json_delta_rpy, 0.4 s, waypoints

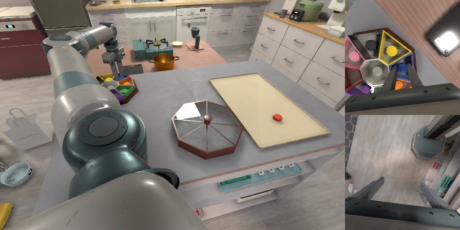R 437 -393 294, 0 0 -100, 0 100 0, 128. L 203 952 34, 0 -1 -100, 77 64 -1, 35. Base. Head 62 44. Camera 91 74 536, 34 63 -70, 88 -47 0

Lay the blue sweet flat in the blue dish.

{"right": {"position": {"x": -0.1, "y": -0.6, "z": -0.2}, "rotation": {"roll": 0.1, "pitch": -0.1, "yaw": 0.0}}, "left": {"position": {"x": 0.0, "y": 0.0, "z": -8.0}, "rotation": {"roll": 0.4, "pitch": 0.0, "yaw": 0.0}, "grip": 0.26}, "base": {"forward": 0.7, "left": -0.3, "turn_left": 0.0}}
